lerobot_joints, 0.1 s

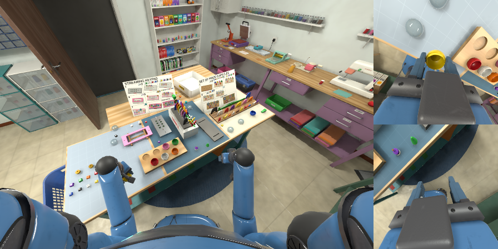R joints 3 -8 136 1 -103 -3, 432 -227 966, 41 0 -91, 1 -100 0, 63. L joints 24 -10 132 0 -114 29, 348 333 922, 13 5 -99, 80 -60 7, 49. Torso joints 706. Base. Head 0 49. Camera 109 0 1630, 66 0 -75, 0 -100 0
{"right_j1.pos": 2.7, "right_j2.pos": -8.2, "right_j3.pos": 135.6, "right_j4.pos": 1.4, "right_j5.pos": -103.0, "right_j6.pos": -2.5, "right_grip.pos": 67, "left_j1.pos": 23.9, "left_j2.pos": -10.5, "left_j3.pos": 132.4, "left_j4.pos": 0.3, "left_j5.pos": -113.6, "left_j6.pos": 29.5, "left_grip.pos": 52, "t1.pos": 706.3, "forward.pos": 0.0, "left.pos": 0.0, "turn_left.pos": 0.0, "pan.pos": -0.1, "tilt.pos": 48.7}

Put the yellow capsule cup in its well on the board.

{"right_j1.pos": 2.8, "right_j2.pos": -8.2, "right_j3.pos": 135.5, "right_j4.pos": 1.4, "right_j5.pos": -103.0, "right_j6.pos": -2.5, "right_grip.pos": 67, "left_j1.pos": 21.6, "left_j2.pos": -9.9, "left_j3.pos": 131.5, "left_j4.pos": 0.4, "left_j5.pos": -112.0, "left_j6.pos": 27.8, "left_grip.pos": 50, "t1.pos": 706.3, "forward.pos": 0.0, "left.pos": 0.0, "turn_left.pos": 0.0, "pan.pos": -0.3, "tilt.pos": 48.7}
